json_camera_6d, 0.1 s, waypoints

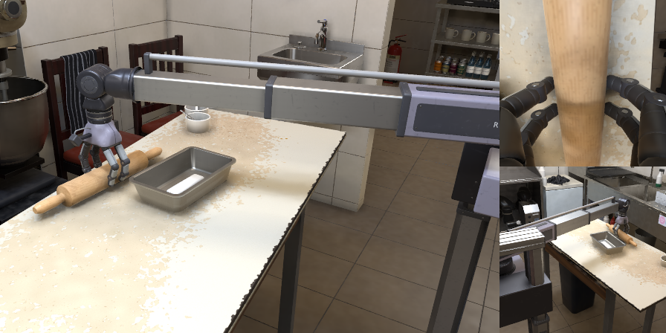R -368 22 1256, -4 90 43, -86 -25 45, 53, tips 18 -37 146, 18 32 147, -18 32 147, -18 -36 147. Camera 1380, 4 -90 -43
{"arm": {"position": [-0.368, 0.022, 1.256], "rotation": [-0.517, 0.349, -0.781, -0.855, -0.253, 0.452], "gripper": 0.053, "thumb": [0.018, -0.037, 0.146], "index": [0.018, 0.032, 0.147], "middle": [-0.018, 0.032, 0.147], "ring": [-0.018, -0.036, 0.147]}}

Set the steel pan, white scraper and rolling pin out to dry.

{"arm": {"position": [-0.369, 0.022, 1.256], "rotation": [-0.516, 0.348, -0.782, -0.855, -0.256, 0.451], "gripper": 0.037, "thumb": [0.018, -0.036, 0.146], "index": [0.018, 0.030, 0.146], "middle": [-0.018, 0.030, 0.146], "ring": [-0.018, -0.033, 0.146]}}
